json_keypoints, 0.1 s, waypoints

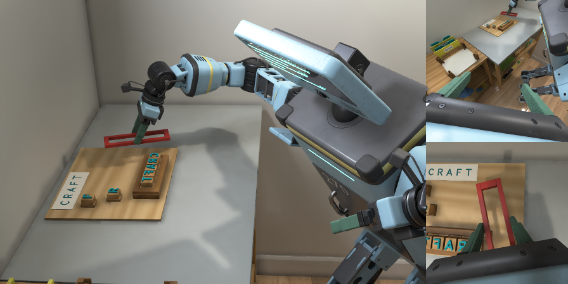R 401 -655 94, 40 -16 -90, -30 -95 3, 55. L 352 310 331, 18 -76 -62, -97 -3 -24, 110. Base. Camera 1004 1005 993, -41 -78 -47, -88 48 -4
{"right": {"points": [352.2, -636.1, 201.8, 412.0, -619.3, 92.4, 389.6, -690.8, 95.0]}, "left": {"points": [330.1, 401.3, 406.0, 288.8, 307.9, 315.5, 414.8, 312.0, 347.1]}, "base": [0.0, 0.0, 0.000]}

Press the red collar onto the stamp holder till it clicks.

{"right": {"points": [350.9, -623.2, 201.6, 404.6, -602.6, 92.1, 400.6, -662.3, 95.3]}, "left": {"points": [330.4, 401.4, 405.6, 288.9, 308.0, 315.1, 415.0, 312.0, 346.6]}, "base": [-0.6, -0.1, 0.000]}
